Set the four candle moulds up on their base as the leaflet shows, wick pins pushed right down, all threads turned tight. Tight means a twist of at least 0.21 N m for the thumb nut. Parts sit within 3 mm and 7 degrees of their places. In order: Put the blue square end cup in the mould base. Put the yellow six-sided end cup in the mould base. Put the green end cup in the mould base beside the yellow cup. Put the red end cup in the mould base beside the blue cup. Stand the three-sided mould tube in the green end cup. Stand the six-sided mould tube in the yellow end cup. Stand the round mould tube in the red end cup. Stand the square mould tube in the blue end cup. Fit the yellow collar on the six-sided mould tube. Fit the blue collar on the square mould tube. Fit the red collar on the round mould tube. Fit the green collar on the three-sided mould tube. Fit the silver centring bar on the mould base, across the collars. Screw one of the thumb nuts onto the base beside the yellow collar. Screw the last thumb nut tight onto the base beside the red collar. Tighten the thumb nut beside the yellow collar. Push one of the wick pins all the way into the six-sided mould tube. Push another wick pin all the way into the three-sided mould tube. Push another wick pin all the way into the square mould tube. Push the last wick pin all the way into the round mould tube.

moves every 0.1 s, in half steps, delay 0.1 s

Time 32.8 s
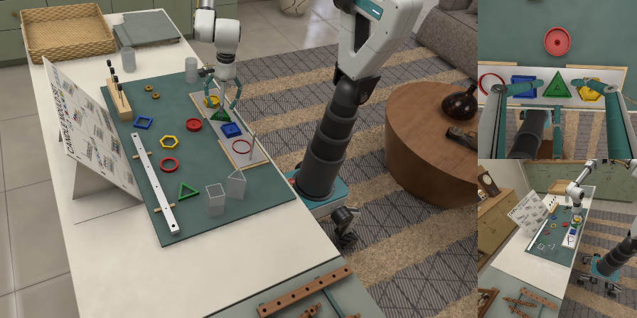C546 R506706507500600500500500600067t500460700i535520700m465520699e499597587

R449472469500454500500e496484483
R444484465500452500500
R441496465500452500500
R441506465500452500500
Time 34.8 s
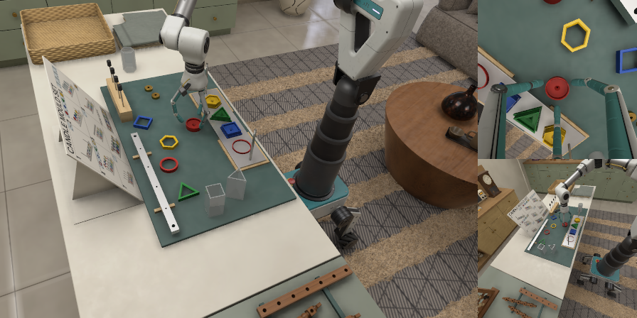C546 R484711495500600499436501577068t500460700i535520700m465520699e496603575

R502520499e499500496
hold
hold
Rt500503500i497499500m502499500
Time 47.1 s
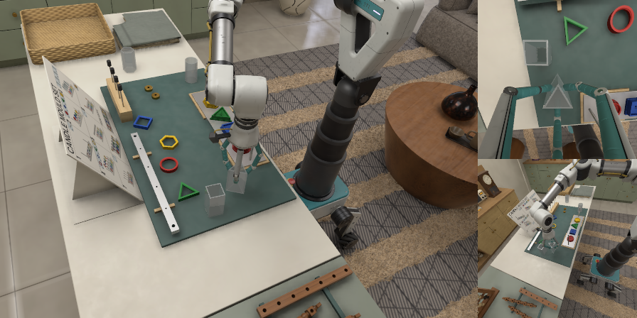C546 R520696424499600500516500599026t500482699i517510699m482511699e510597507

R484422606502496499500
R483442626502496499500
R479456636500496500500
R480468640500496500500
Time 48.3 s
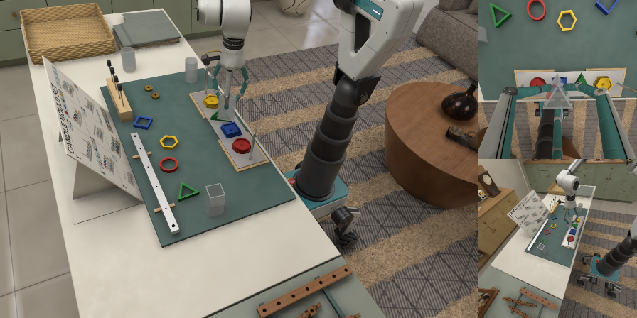C546 R510682487500600500508500600026t500482699i517510699m482511699e498580567

R485556618503494501500e517526613
R491566588
R494566557
R499548527
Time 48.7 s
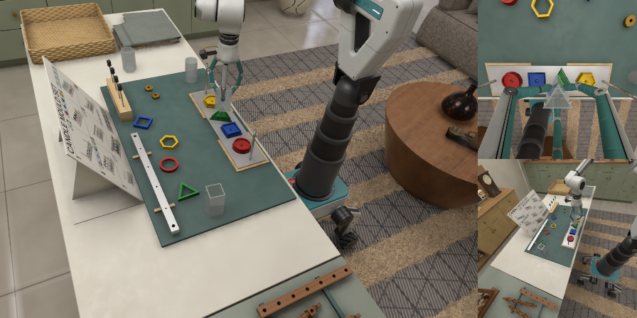C546 R507690505499600500506500600026t500482699i517510699m482511699e501584585

hold
hold
hold
hold
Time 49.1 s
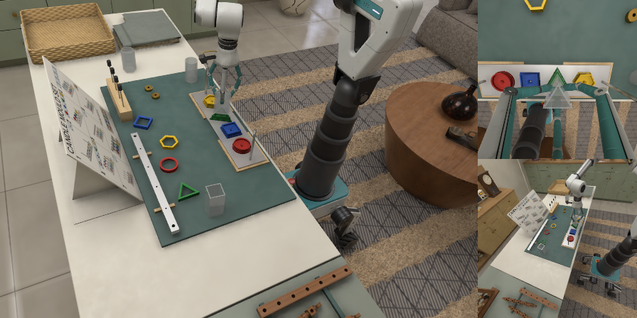C546 R507695508499600501505499600026t500482699i517510699m482511699e501587587

R502502499
R502506499
R502510499502498499500
R503514498
R503516498
R503516498
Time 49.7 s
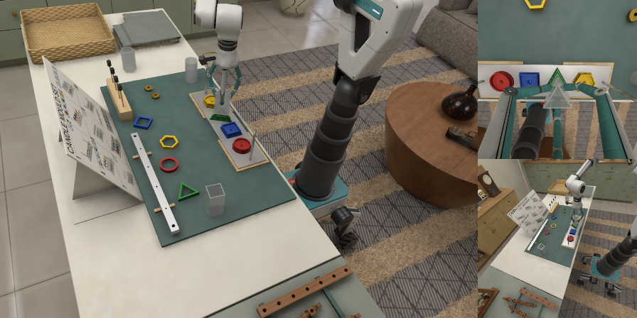C546 R507696508500600501505499600026t500482699i517510699m482511699e500587586

R502514499
R502514499
R502514499e500514514
hold
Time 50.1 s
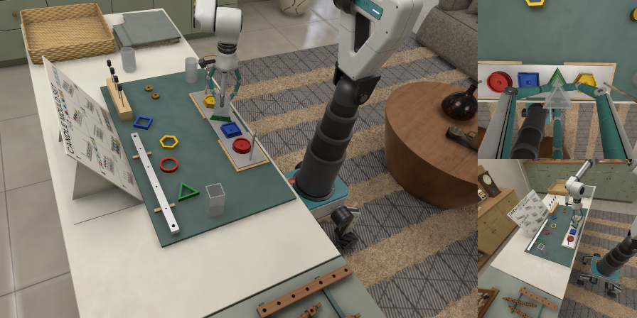C546 R507698507500600502505498600026t500482699i517510699m482511699e500588586

hold
R503504501
hold
hold
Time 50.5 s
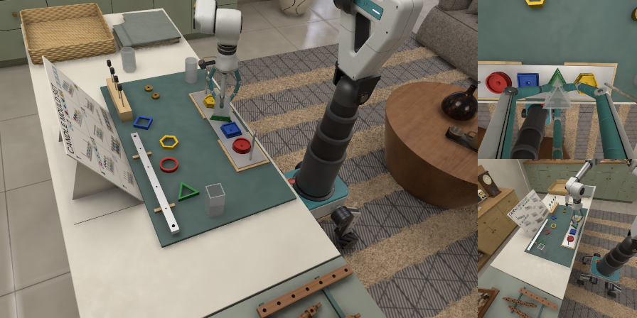C546 R507699507500600501505499600026t500482699i517510699m482511699e500590586

R502500499
Rt500514496i479488491
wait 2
Rt500510497i484491494m516491494
Rt500504499i495497498m506497498
Rt500499500i501500500m500501500
Rt500499500i501501500m499501500
Rt500498500i501501500m498501500
Rt500498500i501501500m498501500
Rt500494500i505503500m495502500
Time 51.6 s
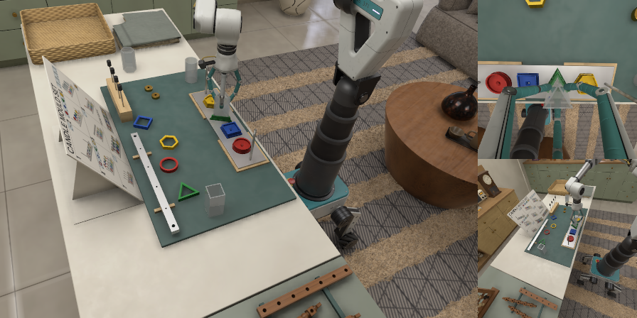C546 R507699507500600502505498600032t500479699i519512699m480512699e500590586

Rt500493500i506503500m496502500
hold
hold
R504498499
R504480499
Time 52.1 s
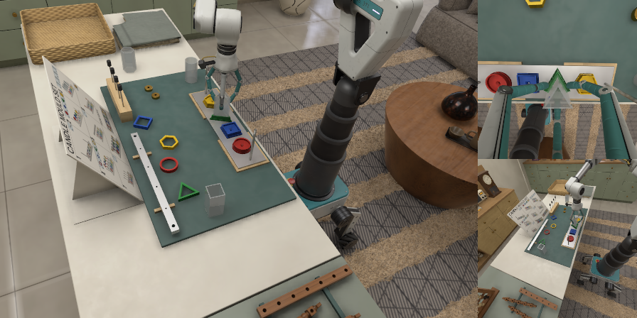C546 R507699507500600502505498600044t500472699i524515699m475514699e500590586

R501456502t500496500i503501500m497502500
R491428508500498500500t500492500i507503500m494504500
R474412519500494500500i506503500
R447422540500488500500
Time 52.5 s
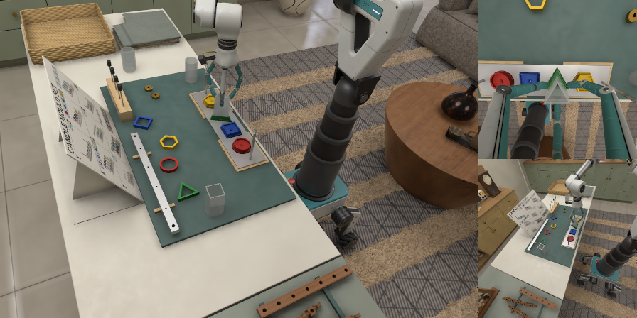C546 R506694508500600502504498600051t500468699i527516699m473516699e501588588

R420442560500484500500e535490578
R400464573499484498500e536504584
R390478580500484500500e535510578
R388488584500486500500e530516564
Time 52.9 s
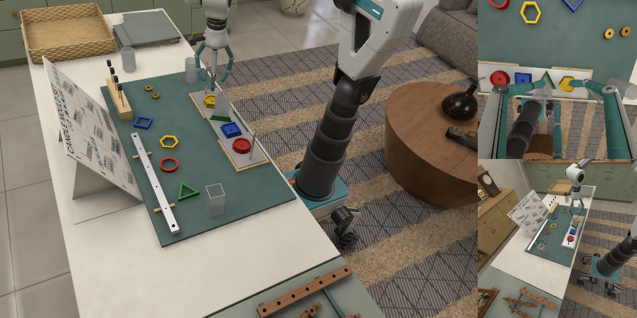C546 R496683516500600501497499600059t500464699i531518699m469518699e506586599

R387492582500486500500
R387494582500486500500
R387496582501486502500
R386500585499486503500
